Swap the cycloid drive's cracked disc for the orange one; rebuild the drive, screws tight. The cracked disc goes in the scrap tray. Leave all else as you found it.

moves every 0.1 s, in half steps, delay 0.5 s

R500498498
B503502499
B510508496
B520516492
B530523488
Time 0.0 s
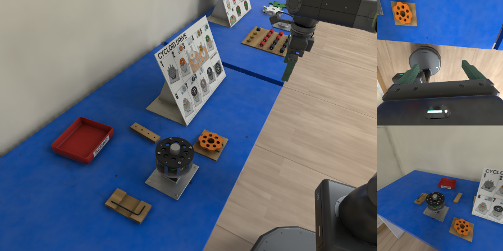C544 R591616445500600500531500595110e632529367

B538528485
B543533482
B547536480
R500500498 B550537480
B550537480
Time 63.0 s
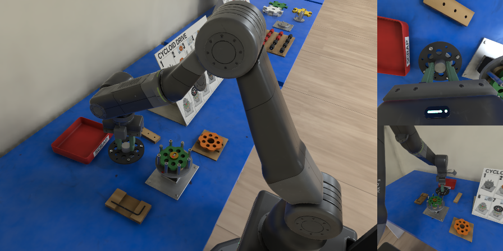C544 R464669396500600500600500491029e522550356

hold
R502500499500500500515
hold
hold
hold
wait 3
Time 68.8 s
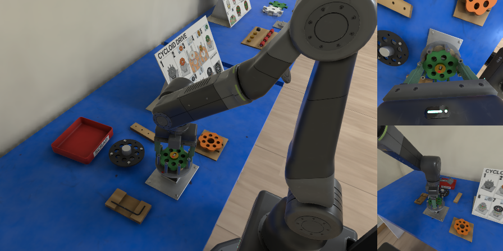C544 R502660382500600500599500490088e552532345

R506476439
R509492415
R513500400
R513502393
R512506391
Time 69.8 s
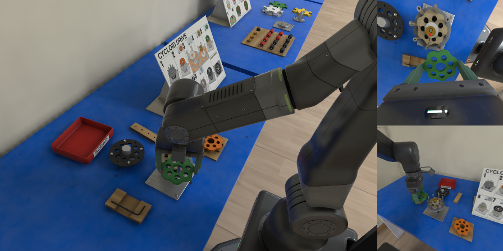C544 R505646357500600501599500490088e571527333

R501600496
R500588500
R500562500
R503540501500500500500
R503528501
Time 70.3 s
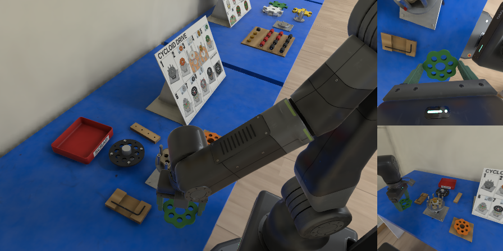C544 R508659336500600501600500490088e565528329

R503520501
R502510499
R500502500
hold
hold
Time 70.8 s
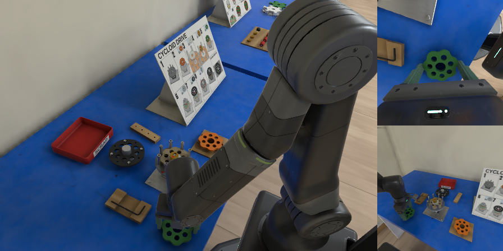C544 R507680335500600500600500490088e541536325

hold
R503500501500500500510
hold
hold
R500500500
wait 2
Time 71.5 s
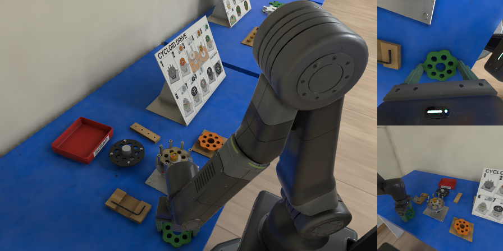C544 R507683335500600500600500490088e537537324

hold
R503488501
R503472501
R500446500
R500424500
R503406501
R502400506500502500460
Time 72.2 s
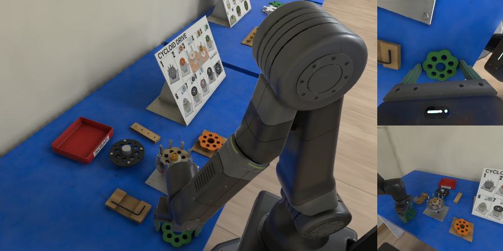C544 R507683335500600500600500490098e537538324

R500406519500504500460
R497418539499508498460
R493442565499516498500
R492468588500522500500
R490488602502524499466
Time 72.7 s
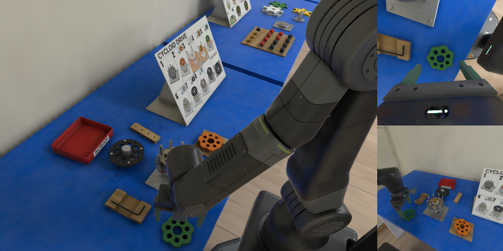C544 R507666336500600500600500490098e557530327

R489498604502526499500
R489502606502526499500
R492502603502524499500
R494506588502520499500
R494510569502516499500
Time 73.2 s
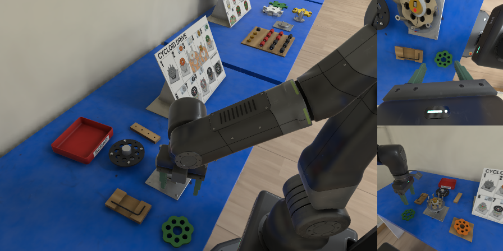C544 R506647349500600499598500479062e573527332

R496516541502510499500
R499522517
R502514506
R501504502
hold
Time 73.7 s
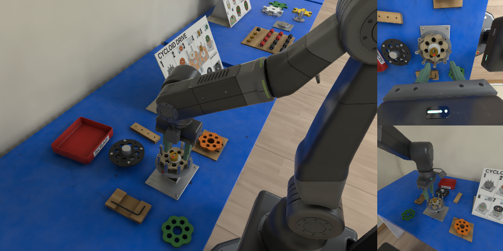C544 R503647376500600499590500457049e563529339

hold
hold
hold
R502500499500502500500
hold
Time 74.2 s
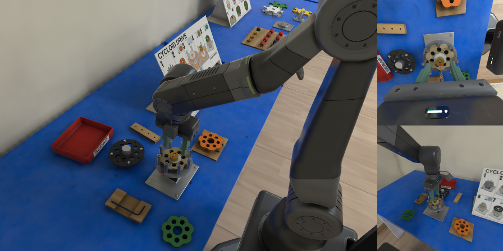C544 R503651382500600500588500453049e559530342

hold
R500510500
R500522500
R500536500
R501542497
R501536497
R502524499
hold
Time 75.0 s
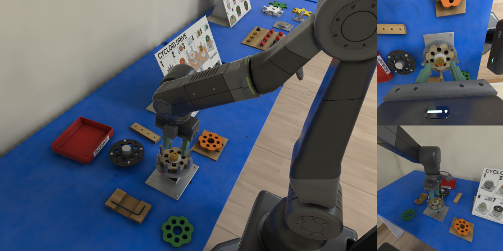C544 R503652382500600500588500453049e558530342

R502502499
R502500499500500500460
R502500499500500500460
R500498500500500500460
R500498500500500500460
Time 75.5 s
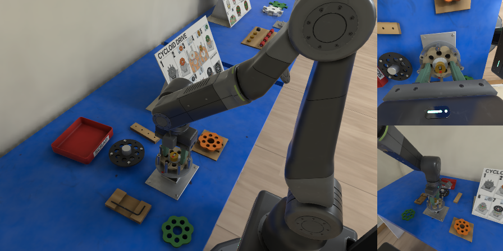C544 R502661382500600500588500453049e551533345

R502500499500500500490
R502500499501500502490
R502498499501500502490
hold
hold
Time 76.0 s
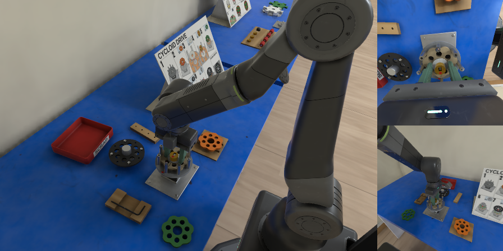C544 R503661382500600500588500453039e551533345

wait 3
R500494500
R500486500
R502476499
R502468499
R502460499
R499454498
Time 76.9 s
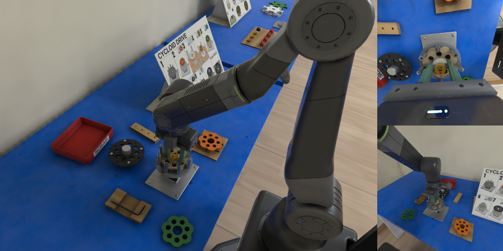C544 R503661382500600500588500453039e551533345

R492454496
R482460495
R465474494
R445490492
R429500489
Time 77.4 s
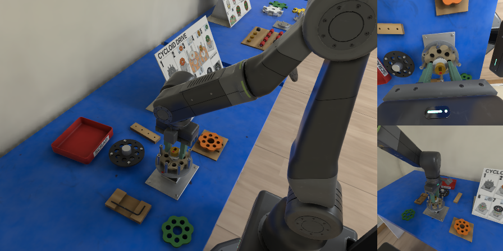C544 R503654382499600500588501453039e556531343

R422500485
R420500485
R420500485
R420500485
R420502485
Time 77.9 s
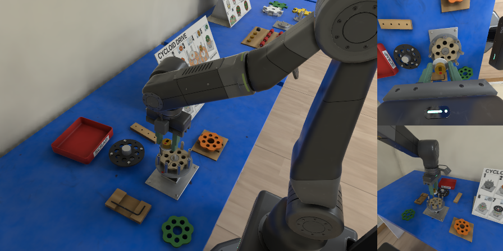C544 R495646381500600500588500453039e557531342

R420506485
R422512487
R434526489
R449544491
R467562494
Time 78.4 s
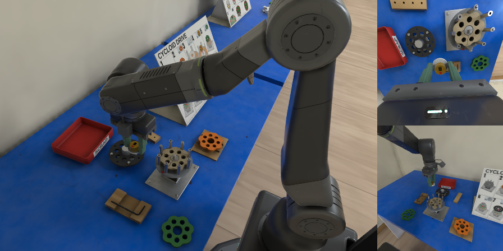C544 R472646376500600500588500453039e541536342

R482572495
R494578500
R500578500
R503570501
R504556499
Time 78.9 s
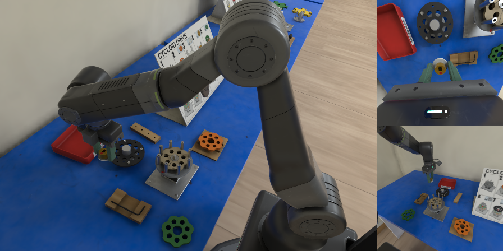C544 R452653373500600500588500453039e525545343

R504542499
R502530499
R501522502
R503514501
R503506501
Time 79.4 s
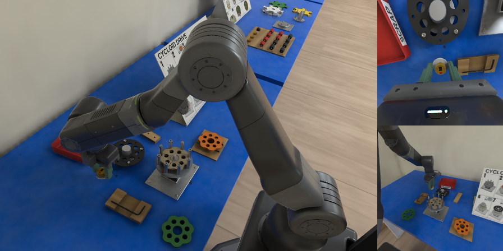C544 R450674372500600500588500453039e513554344

R502502499
hold
R502498499
R502498499500500500510
hold
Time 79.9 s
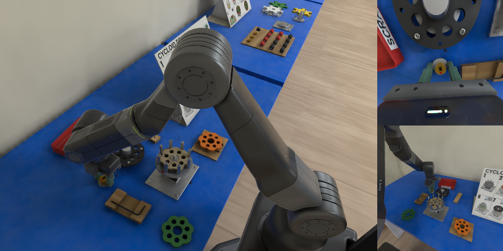C544 R450683372500600500588500453039e509558345

hold
hold
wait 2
R503488501
R503472501
R502450499
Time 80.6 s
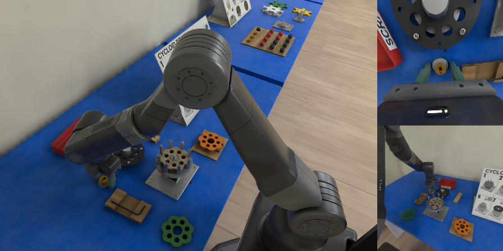C544 R450683372500600500588500453049e509558345

R502428499
R502410499
R504402501500498500540
R516406503499496498540
R531414505499494498540
R557436509500490500540
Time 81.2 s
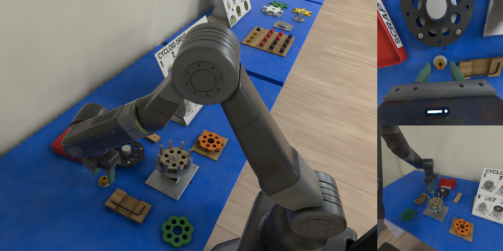C544 R450675372500600500588500453049e512555345

R579460513500484500540
R593480515500480500500
R598492518500480500500
R602498516500480500500
R602500516499478498500
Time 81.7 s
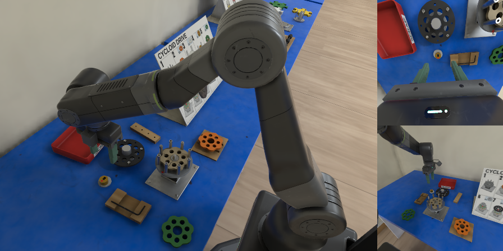C544 R455651373500600500590500456068e526544343

R599500515499478498500
R595500514502480499500
R581502512502484499500
R562506510499488498500
R535514506499492498500
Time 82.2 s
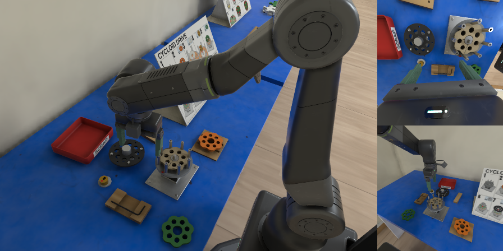C544 R481647378499600500597501474097e545534343

R516520503
R504514501
R502504499
hold
hold
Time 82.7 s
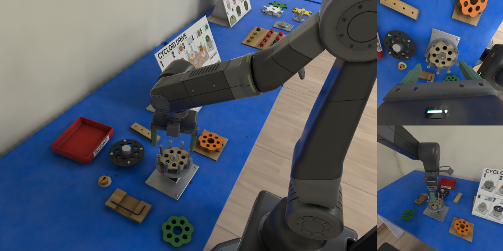C544 R502648382500600500599500490097e560530341

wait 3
R500512500
R500528500
R500542500
R502550499
R502542499
R502528499
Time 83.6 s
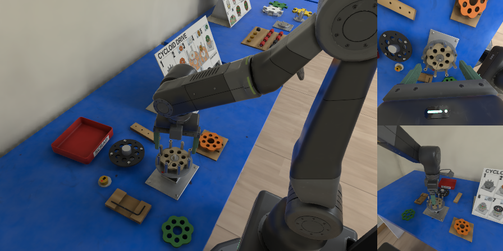C544 R503651382500600500600500490097e559530342

hold
R502502499
hold
R502500499500500500460
R502500499500500500460
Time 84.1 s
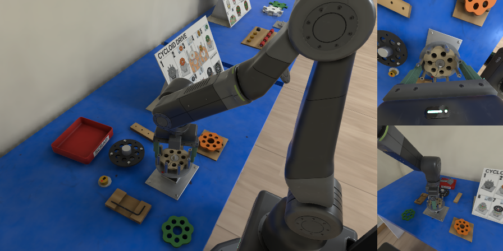C544 R503661382500600500600500490097e551533345

R502498499500500500460
R502498499500500500460
R499498498500500500490
R499500498500500500490
R502500499501500502490
hold
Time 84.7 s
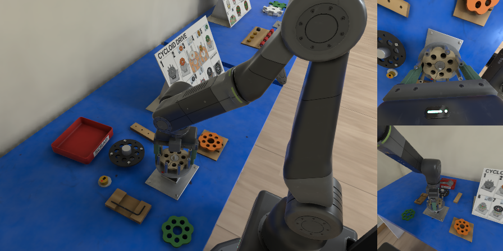C544 R503663382500600500600500490089e549533346

R500498500500500500500
R500498500
hold
hold
hold
R502490499
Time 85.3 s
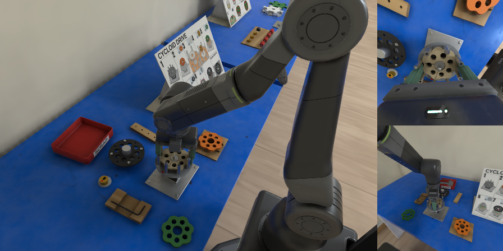C544 R503663382500600500600500490088e550533346

R502480499
R502470499
R500464500
R500454500
R500448500
R490450503500498500500
R475458508500494500500
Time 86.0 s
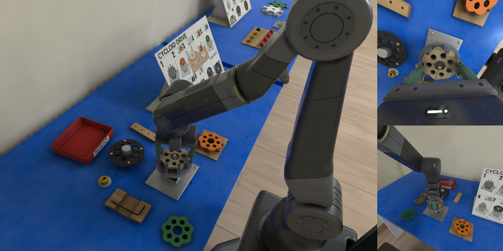C544 R503661382500600500600500490088e551533345

R451476517500486500500
R429494526500482500500
R414504533500478500500
R407506537500476500500
R406508536500476500500
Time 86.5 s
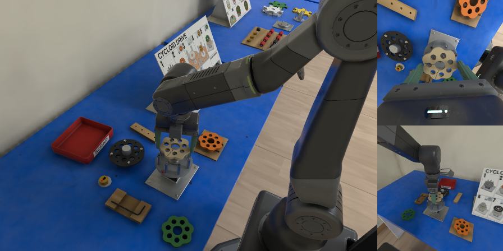C544 R502649382500600500600500491088e559530342

R406510536501476502500
R408514535501476502500
R408518535501476502500
R408522535501476502500
R410524534501476502500
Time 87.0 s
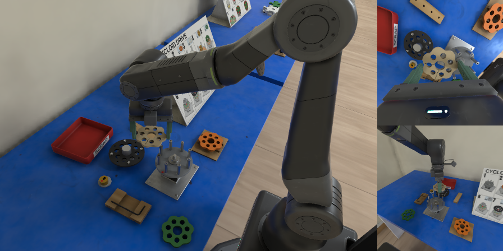C544 R482647390501600500600499509088e545535347

R410526534501476502500
R410526534500478500500
R412526534500478500500
R416530533501478502500
R431536528501482502500
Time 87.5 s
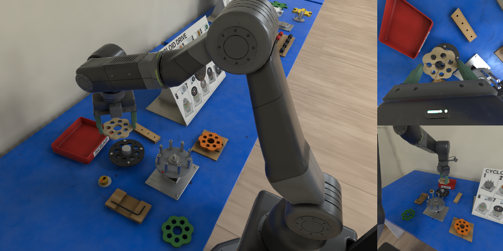C544 R455651400500600500595500532088e524548355

R450540520501486502500
R474536510501492502500
R493526504
R500512500
hold
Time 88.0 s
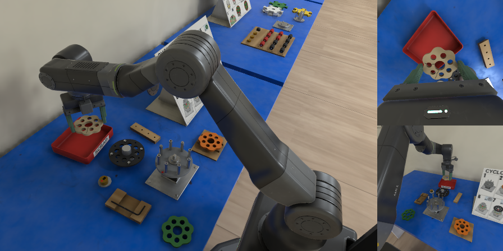C544 R430659409501600500586499552088e504569363

hold
hold
hold
hold
hold
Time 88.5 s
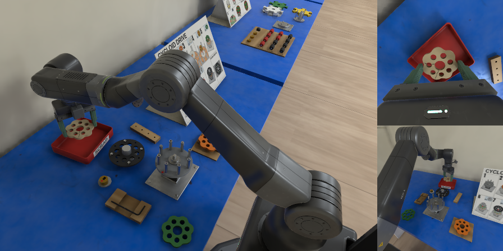C544 R423668412500600500582500557088e498579365

R504508501
R508522500
R508540498
R504548499
R502542499
R502530499
R502520499
R502514499500500500510
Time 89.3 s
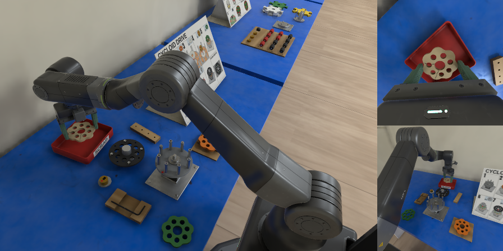C544 R424672412500600500582500557088e497580366

R502506499500500500508
hold
hold
hold
hold
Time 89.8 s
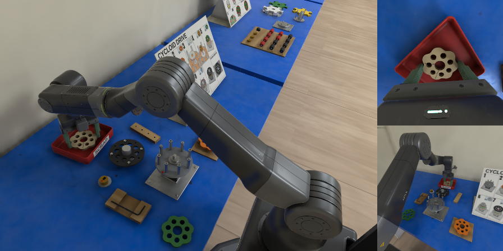C544 R424681412500600500582500557088e495584366

hold
hold
R502488499
R504472499
R506446498
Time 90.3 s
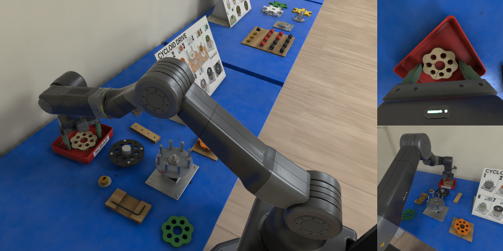C544 R424682412500600500582500557096e495584367

R513426500
R532418501500502500500
R555420502500504500500
R578438503500506500500
R594458504500506500500
R600470504500506500500
R601472502500506500500
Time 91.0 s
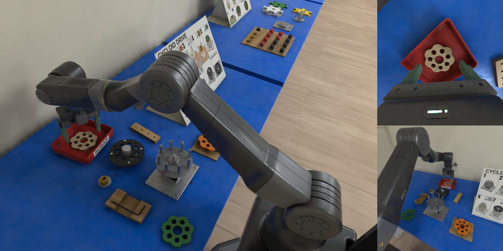C544 R425671412500600500582500557096e498578366

R602474504499508498500
R602476504499508498500
R602476504500506500500
R601474502500506500500
R601478502499506498500
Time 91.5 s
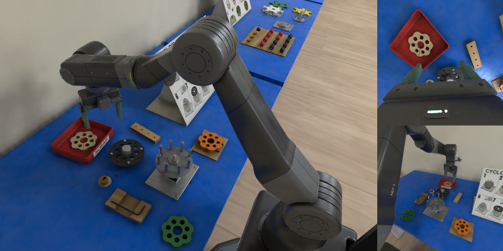C544 R446657413499600500585500553096e515558364

R602482504499506498500
R602486504502508499500
R604490503502508499500
R604496503499506498500
R604498503499506498500
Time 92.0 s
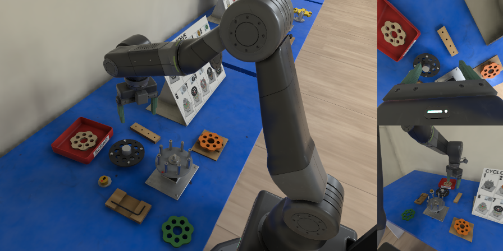C544 R474650414499600500588501547096e534543361

R604498503500508500500
R605500501500508500500
R599506503499506498500
R591518503499506498500
R568544502
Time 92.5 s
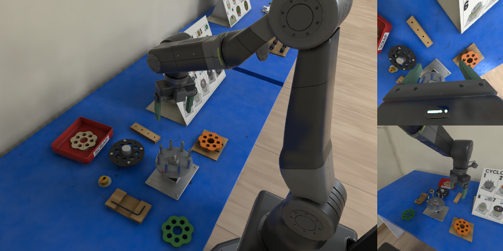C544 R503647416500600500591500542096e551535357

R542566501501502497500
R519578500501502497500
R506576498
R501558497
R501534497
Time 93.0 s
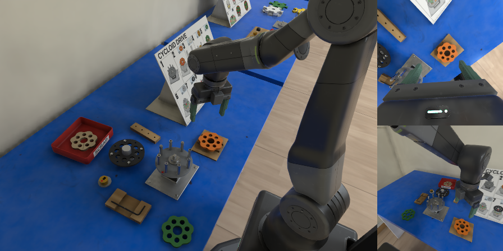C544 R530649417499600500594501535096e564531355

R499514498
hold
hold
hold
hold
